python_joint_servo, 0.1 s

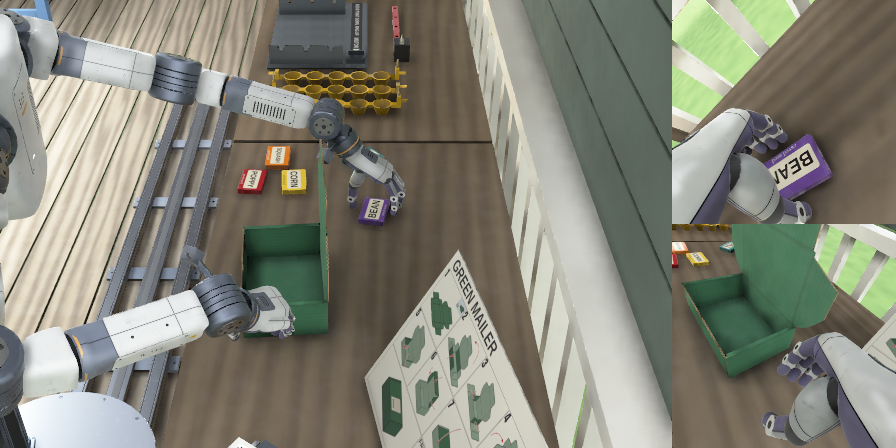R joints 13 73 -26 107 101 -49 -8, 456 -302 129, -20 37 -91, 88 47 0, 46, tips 15 16 124, 21 77 125, 4 77 125, -12 77 121, -28 80 109. L joints 64 13 -70 34 68 -40 -5, 763 140 23, 0 0 -100, -92 39 0, 74, tips 15 -2 124, 21 -91 126, 4 -91 126, -13 -92 122, -27 -93 108. Torso joints 689. Base. Camera 408 -1395 1135, 14 79 -59, 98 -18 -1
right.servo_j([0.234, 1.280, -0.452, 1.874, 1.759, -0.863, -0.144])
right.gripper.move(0.046)
right.move_thumb(0.015, 0.016, 0.124)
right.move_index(0.021, 0.077, 0.125)
right.move_middle(0.004, 0.077, 0.125)
right.move_ring(-0.012, 0.077, 0.121)
right.move_little(-0.028, 0.080, 0.109)
left.servo_j([1.124, 0.220, -1.220, 0.586, 1.184, -0.697, -0.089])
left.gripper.move(0.074)
left.move_thumb(0.015, -0.002, 0.124)
left.move_index(0.021, -0.091, 0.126)
left.move_middle(0.004, -0.091, 0.126)
left.move_ring(-0.013, -0.092, 0.122)
left.move_little(-0.027, -0.093, 0.108)
torso.move(0.689)
base.move(0.000, 0.000, 0.000)

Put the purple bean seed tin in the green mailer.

right.servo_j([0.233, 1.280, -0.452, 1.875, 1.759, -0.862, -0.144])
right.move_little(-0.027, 0.079, 0.109)
left.servo_j([1.118, 0.205, -1.214, 0.556, 1.191, -0.683, -0.113])
left.move_thumb(0.015, -0.002, 0.125)
left.move_little(-0.028, -0.093, 0.108)
